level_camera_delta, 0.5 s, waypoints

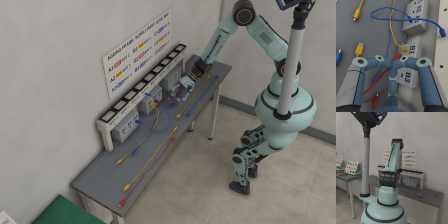R 32 1066 1237, -67 65 -35, -69 -38 62, 0, tips 0 -8 133, 6 4 130, -7 7 133. Base. Camera 1178, 0 69 72, 100 0 0

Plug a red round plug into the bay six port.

R525467527500561502504t500515488i485491488m519487482 B500500500
